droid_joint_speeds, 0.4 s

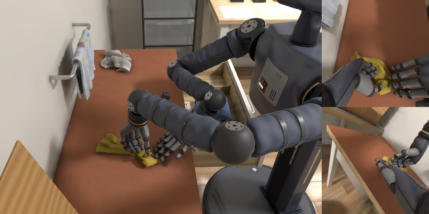R joints 54 23 -82 129 18 -98 78, 404 8 739, 8 2 -100, 97 23 8, 30, tips 55 104 74, 27 144 97, 4 154 102, -18 145 97, -40 123 85. L joints 95 13 -103 77 98 -67 -3, 545 -5 788, -16 38 -91, -37 83 41, 26, tips 15 -26 124, 21 -68 126, 4 -67 126, -12 -67 122, -28 -70 109. Torso joints 537. Base. Camera 671 697 1550, -20 -75 -63, -97 25 0

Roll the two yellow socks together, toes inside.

[0.00, 0.00, 0.00, 0.00, 0.00, -0.01, 0.00, 0.71, 0.000, 0.000, 0.000, 0.000, 0.000, 0.000, 0.000, 0.000, 0.000, 0.000, 0.000, 0.000, 0.000, 0.000, 0.000, 0.01, 0.07, 0.00, 0.09, -0.01, 0.10, 0.02, 0.62, 0.001, 0.020, 0.000, 0.001, -0.019, 0.001, 0.000, -0.021, 0.000, 0.000, -0.020, 0.000, 0.000, -0.021, 0.000, -0.001, 0.000, 0.000, 0.000]
